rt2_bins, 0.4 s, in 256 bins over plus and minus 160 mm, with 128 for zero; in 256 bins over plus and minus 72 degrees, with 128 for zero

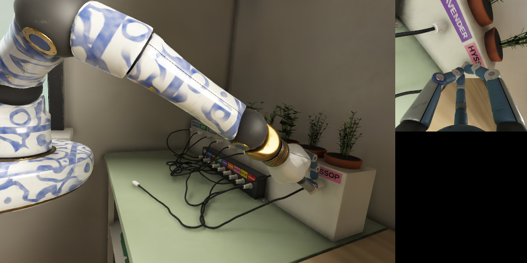R 687 -341 134, 86 5 -51, 30 -85 42, 3, tips 0 -3 147, 14 8 146, -9 4 148. Base. Camera 213 -677 321, 44 88 -17, 90 -43 8

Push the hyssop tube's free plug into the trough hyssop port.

0 129 129 128 128 128 128 202 128 101 129 132 130 129 110 139 131 128 128 128
